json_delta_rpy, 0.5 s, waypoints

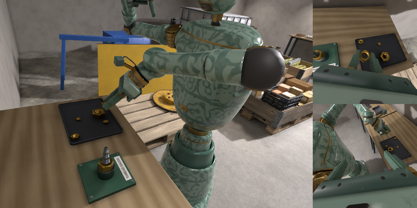R 301 -240 389, 13 77 -62, 98 -20 -4, 110. L 557 38 140, 63 -30 -72, -44 -90 -2, 29. Camera 763 568 476, -53 -69 -50, -83 54 13

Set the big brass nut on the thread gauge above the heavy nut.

{"right": {"position": {"x": -0.2, "y": 0.3, "z": 0.0}, "rotation": {"roll": -0.1, "pitch": 0.0, "yaw": 0.0}}, "left": {"position": {"x": 37.3, "y": 184.2, "z": 7.6}, "rotation": {"roll": 0.2, "pitch": 0.0, "yaw": -4.2}, "grip": 0.00}}
